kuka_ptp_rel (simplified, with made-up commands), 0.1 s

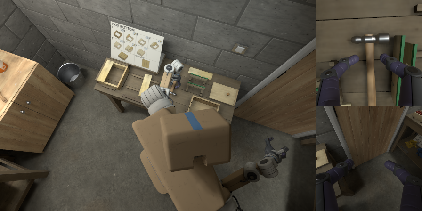R joints 10 -8 -6 120 11 -75 74, 514 -213 373, 81 12 -57, 14 -99 0, 59, tips 0 -38 146, 0 38 147. L joints 16 13 44 63 -38 -95 -58, 293 482 86, -14 -12 -98, -63 78 0, 39, tips 0 28 146, 0 -27 147. Torso joints 744. Base. Camera -96 23 1385, 15 28 -95, 86 -51 -1

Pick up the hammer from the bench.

R: PTP_REL {A1 -0.02, A2 -0.09, A3 0.12, A4 0.02, A5 -0.09, A6 0.00, A7 -0.06}
R: GRIP(58.8)
L: PTP_REL {A1 0.62, A2 1.82, A3 -3.73, A4 -5.64, A5 2.34, A6 5.28, A7 -0.76}
L: GRIP(38.0)
